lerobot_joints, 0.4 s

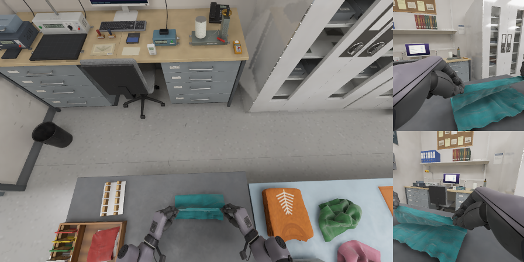R joints -48 15 102 135 -33 -99, 168 -133 893, 35 65 -67, 89 0 46, 0, tips 14 40 125, 20 48 125, 5 48 125, -12 43 56, -28 40 51. L joints -49 7 104 127 -32 -98, 168 99 894, 38 -62 -68, -88 -3 -47, 0, tips 13 -42 125, 21 -49 125, 5 -49 126, -12 -43 55, -28 -40 51. Torso joints 641. Base. Camera 220 -2 1732, 41 -1 -91, -3 -100 0
{"right_j1.pos": -47.8, "right_j2.pos": 14.7, "right_j3.pos": 101.6, "right_j4.pos": 134.6, "right_j5.pos": -33.3, "right_j6.pos": -98.7, "right_grip.pos": 0, "right_thumb_x.pos": 13.8, "right_thumb_y.pos": 40.0, "right_thumb_z.pos": 125.2, "right_index_x.pos": 20.5, "right_index_y.pos": 47.9, "right_index_z.pos": 124.8, "right_middle_x.pos": 5.0, "right_middle_y.pos": 47.9, "right_middle_z.pos": 125.0, "right_ring_x.pos": -11.8, "right_ring_y.pos": 43.0, "right_ring_z.pos": 55.7, "right_little_x.pos": -27.7, "right_little_y.pos": 40.2, "right_little_z.pos": 51.2, "left_j1.pos": -48.9, "left_j2.pos": 7.1, "left_j3.pos": 103.8, "left_j4.pos": 127.0, "left_j5.pos": -31.9, "left_j6.pos": -97.9, "left_grip.pos": 0, "left_thumb_x.pos": 13.5, "left_thumb_y.pos": -41.8, "left_thumb_z.pos": 124.8, "left_index_x.pos": 20.5, "left_index_y.pos": -48.6, "left_index_z.pos": 124.9, "left_middle_x.pos": 5.0, "left_middle_y.pos": -49.0, "left_middle_z.pos": 126.3, "left_ring_x.pos": -11.8, "left_ring_y.pos": -42.8, "left_ring_z.pos": 55.4, "left_little_x.pos": -27.7, "left_little_y.pos": -40.2, "left_little_z.pos": 51.1, "t1.pos": 641.2, "forward.pos": 0.0, "left.pos": 0.0, "turn_left.pos": 0.0}

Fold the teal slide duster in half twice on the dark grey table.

{"right_j1.pos": -48.4, "right_j2.pos": 14.5, "right_j3.pos": 111.2, "right_j4.pos": 117.8, "right_j5.pos": -27.7, "right_j6.pos": -78.8, "right_grip.pos": 0, "right_thumb_x.pos": 18.0, "right_thumb_y.pos": 64.3, "right_thumb_z.pos": 115.1, "right_index_x.pos": 19.8, "right_index_y.pos": 37.6, "right_index_z.pos": 119.9, "right_middle_x.pos": 5.0, "right_middle_y.pos": 38.2, "right_middle_z.pos": 119.5, "right_ring_x.pos": -11.6, "right_ring_y.pos": 42.7, "right_ring_z.pos": 56.1, "right_little_x.pos": -27.5, "right_little_y.pos": 40.3, "right_little_z.pos": 51.1, "left_j1.pos": -49.7, "left_j2.pos": 4.7, "left_j3.pos": 113.6, "left_j4.pos": 105.8, "left_j5.pos": -28.3, "left_j6.pos": -75.3, "left_grip.pos": 1, "left_thumb_x.pos": 17.3, "left_thumb_y.pos": -64.9, "left_thumb_z.pos": 115.0, "left_index_x.pos": 19.6, "left_index_y.pos": -38.9, "left_index_z.pos": 120.7, "left_middle_x.pos": 5.0, "left_middle_y.pos": -37.0, "left_middle_z.pos": 119.5, "left_ring_x.pos": -11.5, "left_ring_y.pos": -42.0, "left_ring_z.pos": 56.1, "left_little_x.pos": -27.5, "left_little_y.pos": -40.3, "left_little_z.pos": 51.0, "t1.pos": 641.3, "forward.pos": 0.1, "left.pos": 0.2, "turn_left.pos": 0.0}
